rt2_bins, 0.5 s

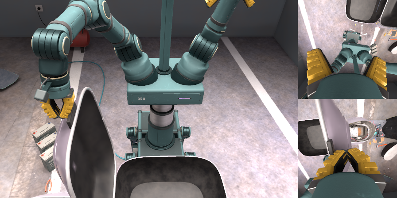R 647 -344 1333, 16 -7 -98, 5 -100 8, 0. L 361 156 1514, 0 0 -100, 0 -100 0, 87. Camera 1182 -119 1846, -75 3 -66, 3 100 1

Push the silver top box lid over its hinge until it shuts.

0 128 206 136 128 128 128 254 128 128 128 128 128 128 1
